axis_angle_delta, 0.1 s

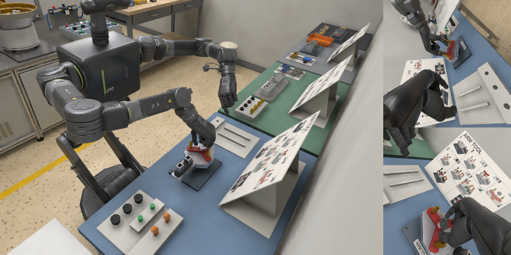R 510 29 965, 0 -1 -100, 91 41 0, 20, tips 15 22 124, 15 71 126, 7 43 74, -10 41 65, -22 40 57. L 489 263 1003, 41 11 -91, -26 97 0, 29, tips 15 -16 125, 15 -77 125, 7 -43 74, -10 -40 66, -22 -39 59. Base. Camera 847 -593 1613, -42 66 -63, 81 58 7

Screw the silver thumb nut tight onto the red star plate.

right position: 0.1 0.0 0.1; rotation: 0.02 0.00 1.00 22.0; gripper: 2.0; thumb: 0.0 0.0 0.0; index: 0.1 -0.1 0.0; middle: 0.0 0.0 0.0; ring: 0.0 -0.1 0.0; little: 0.0 0.0 0.2
left position: 0.0 0.0 0.1; rotation: 0.32 -0.94 0.13 0.1; gripper: 3.0; thumb: 0.0 0.0 0.0; index: 0.0 0.0 -0.1; middle: 0.0 -0.1 0.0; ring: 0.0 0.1 0.0; little: 0.0 0.0 0.0
base: 0.0 0.0 0.0
